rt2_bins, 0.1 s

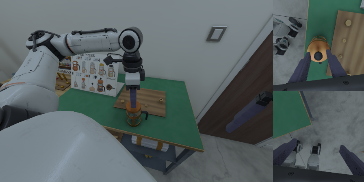R 422 -128 235, 0 0 -100, 0 -100 0, 128. L 347 271 176, 0 0 -100, 71 70 0, 46. Base. Head 42 40. Camera 133 57 492, 57 51 -64, 67 -74 0

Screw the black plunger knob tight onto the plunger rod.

0 128 128 128 128 128 128 0 128 128 132 128 128 132 163 128 128 128 128 128
